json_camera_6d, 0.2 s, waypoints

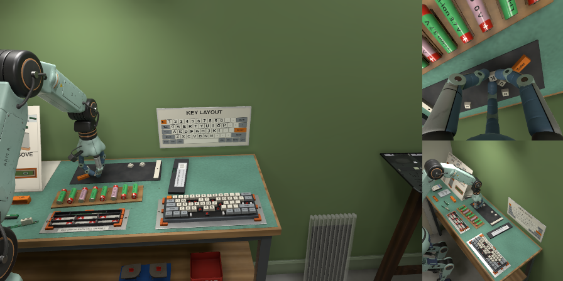R -422 115 1145, -1 87 50, -65 -38 66, 13, tips 0 -15 147, 11 7 146, -14 8 146. Base. Camera 716, 1 -86 -50
{"arm": {"position": [-0.422, 0.115, 1.145], "rotation": [-0.763, 0.319, -0.562, -0.646, -0.384, 0.660], "gripper": 0.013, "thumb": [0.000, -0.015, 0.147], "index": [0.011, 0.007, 0.146], "middle": [-0.014, 0.008, 0.146]}, "base": [0.000, 0.000, 0.000]}

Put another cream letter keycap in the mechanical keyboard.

{"arm": {"position": [-0.393, 0.092, 1.120], "rotation": [-0.763, 0.318, -0.562, -0.646, -0.384, 0.660], "gripper": 0.000, "thumb": [0.000, -0.012, 0.145], "index": [0.007, 0.004, 0.145], "middle": [-0.010, 0.005, 0.144]}, "base": [0.000, 0.000, 0.000]}
